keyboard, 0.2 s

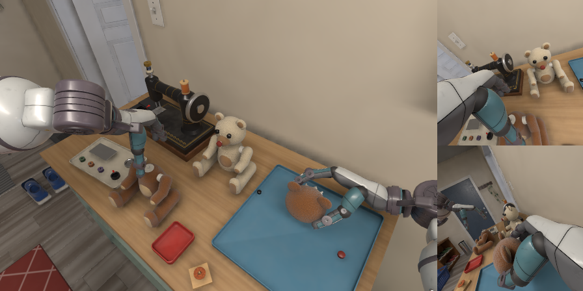R 188 550 362, -86 47 -19, -30 -17 94, 85, tips 21 6 154, 31 112 155, 6 111 154. L -211 470 484, 3 100 0, -21 0 -98, 114, tips 21 9 153, 30 -125 155, 6 -125 154. Base. Camera 678, -4 69 73, 100 6 0

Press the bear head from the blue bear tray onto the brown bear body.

R> a19 r6 w7 i1 e6 j1 x15 L> d20 r14 s12 k3 q10 l4 x1
